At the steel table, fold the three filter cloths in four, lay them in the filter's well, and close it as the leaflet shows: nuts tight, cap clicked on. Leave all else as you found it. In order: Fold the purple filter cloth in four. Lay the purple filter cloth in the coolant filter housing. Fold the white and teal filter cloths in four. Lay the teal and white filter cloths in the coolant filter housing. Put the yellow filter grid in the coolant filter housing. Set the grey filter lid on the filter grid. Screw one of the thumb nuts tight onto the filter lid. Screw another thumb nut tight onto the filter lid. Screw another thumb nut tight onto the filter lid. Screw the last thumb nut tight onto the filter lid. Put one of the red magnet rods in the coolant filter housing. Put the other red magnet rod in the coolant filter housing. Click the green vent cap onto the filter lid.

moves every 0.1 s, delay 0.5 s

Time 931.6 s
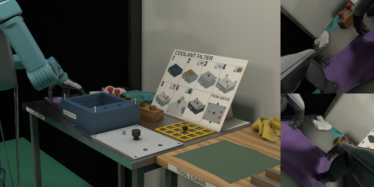C514 R423627691501600501584499555060t515509625i521585625m504584626e411574604 L398627727501600501421501438066t515497624i521415625m504415625e305578721

Ri500494500m500494500 Lt500497501
Rt500504500i500497500m500495500
R501502499500500499500t500501500m500496500 L500502500t500497501
Rt500499500m500497500 Lt500498500i500501500m500499500
Rm500497500 Lt500493500i500505500m500502499
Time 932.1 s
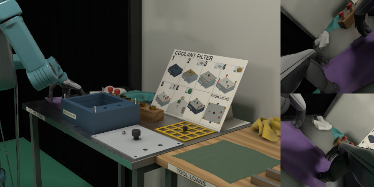C514 R422627690501600501584499555048t515516624i521577625m504580625e411574603 L399627728501600501421501438072t515499624i521412625m504412625e306578721

Lt501487500i500508500m500504499
Rt499498501 Lt501483500i500510500m500506500
Ri500500501 Lt501487500m500506500
Li500505500m500506500
Li500503500m500506500
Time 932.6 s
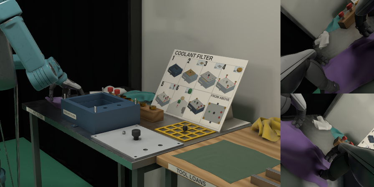C514 R422627690501600501583498555037t516522624i521573625m504574625e411574603 L399627728501600501421501438071t515498625i521412625m504411626e306578721

Rt499499500i500499500 Lt500498500
Rm500499501 Li500502500m500504500
R500503499
Lm500502500
Li500501500
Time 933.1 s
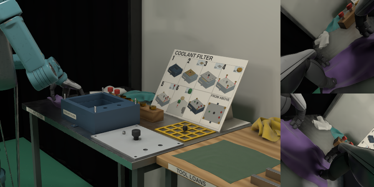C514 R422627690501600501584498555036t516521624i521573625m504572625e411574603 L399627728501600501421501438048t516484624i521423625m504419625e306578721

Lt500499500m500501500
R500500499t499498500i500501500m500501500 L499500501m500501500
R500497499t499499500m500502500 L499497500
R500494500t499497500i500504500m500505500 L499494500
R500491500t500499500i500502500m500503500 L499491500m500501500
R502481497500498500500t500495501i500505500m500505500e510495497 L498482501i500497500m500498500
R504470494500496501500t500498501i500501500m500501500e516491493 L497470503t500506500i500491500m500493500
R504464493499495501500t500495500i500505500m500505500 L497463504t500511500i500486500m500487500
